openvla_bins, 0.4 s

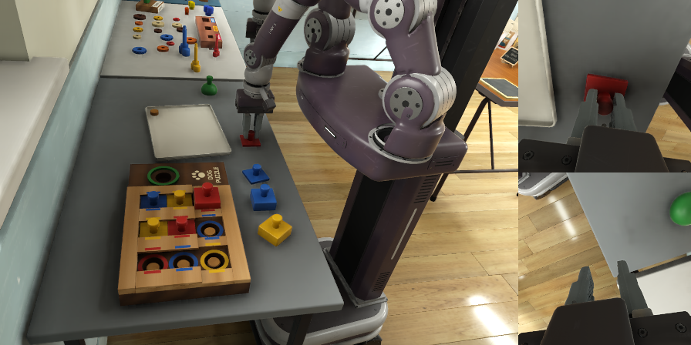R -4 -376 1301, -12 80 59, -99 -10 -6, 33. L -23 -112 1099, -11 80 60, 97 -3 23, 20. Base. Camera 603, 12 -79 -60

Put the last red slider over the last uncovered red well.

115 136 121 126 138 136 89 129 119 111 128 128 128 27 128 128 128
